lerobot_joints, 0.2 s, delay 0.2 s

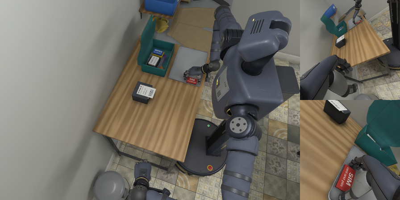R joints 0 76 -89 129 140 68 -58, 180 -314 17, 1 -1 -100, 98 -20 1, 85, tips 15 -4 124, 21 96 125, 4 97 125, -12 97 122, -28 98 106. L joints 49 79 -60 95 119 -72 -83, 427 384 215, 1 0 -100, -3 100 0, 38, tips 15 -20 125, 21 -73 125, 4 -73 126, -13 -73 121, -28 -76 109. Torso joints 830. Base. Camera 386 500 1217, 6 -46 -89, -99 -11 -1
{"right_j1.pos": -0.1, "right_j2.pos": 76.5, "right_j3.pos": -89.4, "right_j4.pos": 129.5, "right_j5.pos": 140.3, "right_j6.pos": 68.0, "right_j7.pos": -58.1, "right_grip.pos": 89, "right_thumb_x.pos": 15.2, "right_thumb_y.pos": -3.7, "right_thumb_z.pos": 124.5, "right_index_x.pos": 21.5, "right_index_y.pos": 96.3, "right_index_z.pos": 125.4, "right_middle_x.pos": 4.1, "right_middle_y.pos": 96.7, "right_middle_z.pos": 125.0, "right_ring_x.pos": -12.5, "right_ring_y.pos": 96.9, "right_ring_z.pos": 121.8, "right_little_x.pos": -28.1, "right_little_y.pos": 97.8, "right_little_z.pos": 105.7, "left_j1.pos": 48.9, "left_j2.pos": 79.0, "left_j3.pos": -59.9, "left_j4.pos": 94.8, "left_j5.pos": 119.0, "left_j6.pos": -72.1, "left_j7.pos": -83.0, "left_grip.pos": 39, "left_thumb_x.pos": 15.0, "left_thumb_y.pos": -20.1, "left_thumb_z.pos": 124.5, "left_index_x.pos": 20.9, "left_index_y.pos": -73.1, "left_index_z.pos": 125.5, "left_middle_x.pos": 4.1, "left_middle_y.pos": -72.9, "left_middle_z.pos": 125.6, "left_ring_x.pos": -12.5, "left_ring_y.pos": -73.4, "left_ring_z.pos": 121.3, "left_little_x.pos": -27.6, "left_little_y.pos": -75.7, "left_little_z.pos": 109.0, "t1.pos": 829.9, "forward.pos": 0.0, "left.pos": 0.0, "turn_left.pos": 0.0}

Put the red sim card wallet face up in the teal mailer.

{"right_j1.pos": -0.1, "right_j2.pos": 76.3, "right_j3.pos": -89.5, "right_j4.pos": 129.2, "right_j5.pos": 140.2, "right_j6.pos": 67.9, "right_j7.pos": -58.0, "right_grip.pos": 65, "right_thumb_x.pos": 15.0, "right_thumb_y.pos": 3.8, "right_thumb_z.pos": 124.1, "right_index_x.pos": 21.4, "right_index_y.pos": 87.0, "right_index_z.pos": 125.4, "right_middle_x.pos": 4.1, "right_middle_y.pos": 89.0, "right_middle_z.pos": 124.8, "right_ring_x.pos": -12.4, "right_ring_y.pos": 89.6, "right_ring_z.pos": 121.8, "right_little_x.pos": -27.1, "right_little_y.pos": 92.8, "right_little_z.pos": 107.5, "left_j1.pos": 49.0, "left_j2.pos": 78.9, "left_j3.pos": -59.9, "left_j4.pos": 94.8, "left_j5.pos": 119.0, "left_j6.pos": -72.2, "left_j7.pos": -83.0, "left_grip.pos": 40, "left_thumb_x.pos": 14.9, "left_thumb_y.pos": -20.1, "left_thumb_z.pos": 124.5, "left_index_x.pos": 21.0, "left_index_y.pos": -73.5, "left_index_z.pos": 125.8, "left_middle_x.pos": 4.2, "left_middle_y.pos": -73.0, "left_middle_z.pos": 125.6, "left_ring_x.pos": -12.5, "left_ring_y.pos": -73.4, "left_ring_z.pos": 121.2, "left_little_x.pos": -27.2, "left_little_y.pos": -75.6, "left_little_z.pos": 109.2, "t1.pos": 829.7, "forward.pos": -0.2, "left.pos": 0.0, "turn_left.pos": 0.0}
